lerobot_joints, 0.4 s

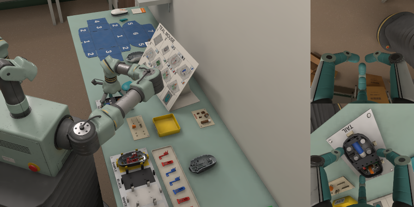R joints 94 25 -105 96 -114 89 -113, 509 -100 39, 0 2 -100, 92 -40 -1, 88, tips 0 -54 146, 40 22 147, -49 28 146. L joints 114 74 -110 123 -117 108 -81, 373 374 132, 0 -1 -100, -8 -100 1, 14, tips 0 15 132, 13 -8 132, -13 -7 133. Torso joints 303. Base. Camera -548 -645 1175, 69 20 -70, 30 -95 1
{"right_j1.pos": 93.9, "right_j2.pos": 25.5, "right_j3.pos": -105.3, "right_j4.pos": 95.8, "right_j5.pos": -114.0, "right_j6.pos": 89.5, "right_j7.pos": -113.2, "right_grip.pos": 62, "right_thumb_x.pos": 0.0, "right_thumb_y.pos": -53.7, "right_thumb_z.pos": 145.9, "right_index_x.pos": 39.6, "right_index_y.pos": 22.2, "right_index_z.pos": 147.1, "right_middle_x.pos": -48.8, "right_middle_y.pos": 28.2, "right_middle_z.pos": 146.2, "left_j1.pos": 114.3, "left_j2.pos": 74.1, "left_j3.pos": -110.1, "left_j4.pos": 123.3, "left_j5.pos": -117.3, "left_j6.pos": 108.0, "left_j7.pos": -81.0, "left_grip.pos": 10, "left_thumb_x.pos": 0.0, "left_thumb_y.pos": 15.4, "left_thumb_z.pos": 132.2, "left_index_x.pos": 13.4, "left_index_y.pos": -7.6, "left_index_z.pos": 132.2, "left_middle_x.pos": -12.9, "left_middle_y.pos": -7.3, "left_middle_z.pos": 132.6, "t1.pos": 302.8, "forward.pos": 0.0, "left.pos": 0.0, "turn_left.pos": 0.0}

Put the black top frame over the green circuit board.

{"right_j1.pos": 93.8, "right_j2.pos": 25.6, "right_j3.pos": -105.3, "right_j4.pos": 95.8, "right_j5.pos": -114.0, "right_j6.pos": 89.4, "right_j7.pos": -113.2, "right_grip.pos": 93, "right_thumb_x.pos": 0.0, "right_thumb_y.pos": -80.2, "right_thumb_z.pos": 142.2, "right_index_x.pos": 60.6, "right_index_y.pos": 34.7, "right_index_z.pos": 145.1, "right_middle_x.pos": -67.8, "right_middle_y.pos": 39.1, "right_middle_z.pos": 143.5, "left_j1.pos": 114.3, "left_j2.pos": 74.1, "left_j3.pos": -110.1, "left_j4.pos": 123.3, "left_j5.pos": -117.3, "left_j6.pos": 108.0, "left_j7.pos": -81.0, "left_grip.pos": 10, "left_thumb_x.pos": 0.0, "left_thumb_y.pos": 15.4, "left_thumb_z.pos": 132.2, "left_index_x.pos": 13.5, "left_index_y.pos": -7.5, "left_index_z.pos": 132.1, "left_middle_x.pos": -13.1, "left_middle_y.pos": -7.3, "left_middle_z.pos": 132.2, "t1.pos": 302.7, "forward.pos": -0.1, "left.pos": -0.1, "turn_left.pos": 0.0}
